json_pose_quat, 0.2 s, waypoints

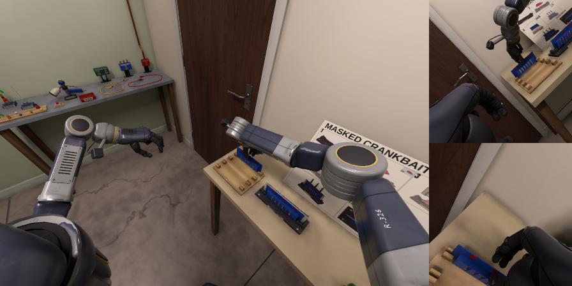R 647 0 77, 0 0 -100, 81 -59 0, 16, tips 15 31 125, 23 62 126, 7 62 125, -10 40 66, -21 39 59. L 483 362 163, 21 -26 -94, -61 72 -34, 30, tips 15 -24 124, 24 -69 125, 6 -70 125, -10 -40 66, -21 -39 60. Base. Camera 115 24 614, 71 19 -68, 26 -97 0
{"right": {"position": [0.647, 0.000, 0.077], "rotation": [0.002, 0.891, 0.455, -0.001], "gripper": 0.016, "thumb": [0.015, 0.031, 0.125], "index": [0.023, 0.062, 0.126], "middle": [0.007, 0.062, 0.125], "ring": [-0.010, 0.040, 0.066], "little": [-0.021, 0.039, 0.059]}, "left": {"position": [0.483, 0.362, 0.163], "rotation": [0.057, -0.338, 0.925, -0.161], "gripper": 0.030, "thumb": [0.015, -0.024, 0.124], "index": [0.024, -0.069, 0.125], "middle": [0.006, -0.070, 0.125], "ring": [-0.010, -0.040, 0.066], "little": [-0.021, -0.039, 0.060]}, "base": [0.000, 0.000, 0.000]}

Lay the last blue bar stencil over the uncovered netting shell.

{"right": {"position": [0.648, 0.000, 0.077], "gripper": 0.006, "thumb": [0.015, 0.037, 0.125], "index": [0.023, 0.056, 0.126], "middle": [0.007, 0.058, 0.125]}, "left": {"little": [-0.021, -0.039, 0.059]}}
